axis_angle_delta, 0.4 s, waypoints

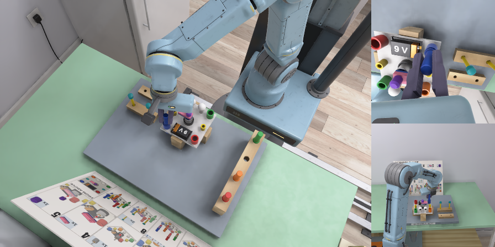R 456 -194 142, 31 11 -94, 37 -93 1, 13. Camera 713 26 852, -35 -20 -91, -51 86 1

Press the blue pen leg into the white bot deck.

position: -0.1 0.1 0.0; rotation: -0.91 0.37 0.17 0.1; gripper: 2.8
